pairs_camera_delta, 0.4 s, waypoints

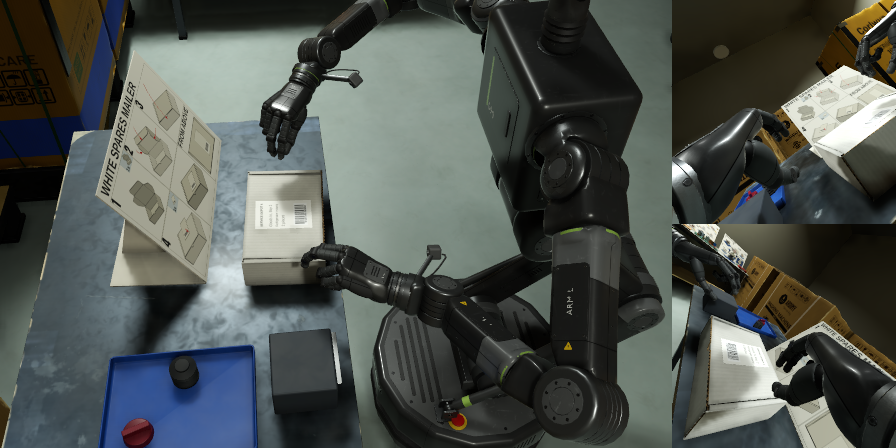R -111 -153 1383, -24 90 36, -40 25 -88, 22, tips 15 28 125, 24 66 125, 6 65 126, -10 40 66, -22 39 60. L -29 86 1199, -78 19 60, 55 67 50, 50, tips 15 -15 124, 23 -79 126, 6 -80 125, -10 -40 66, -22 -39 59. Base. Camera 1852, 0 -65 -76

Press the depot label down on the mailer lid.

R: position x=-22 y=+85 z=-37 rotation rx=+0.1 ry=+0.0 rz=-0.1 grip=-16 thumb thumb_x=+1 thumb_y=+8 thumb_z=-1 index index_x=+0 index_y=-9 index_z=+0 middle middle_x=+0 middle_y=-9 middle_z=-1 ring ring_x=+0 ring_y=+0 ring_z=+0 little little_x=+1 little_y=+1 little_z=-1 | L: position x=+0 y=+0 z=+0 rotation rx=+0.0 ry=+0.0 rz=+0.1 grip=-1 thumb thumb_x=+0 thumb_y=+0 thumb_z=+0 index index_x=+0 index_y=+0 index_z=+0 middle middle_x=+0 middle_y=+0 middle_z=+0 ring ring_x=+0 ring_y=+0 ring_z=-1 little little_x=+0 little_y=+0 little_z=+0
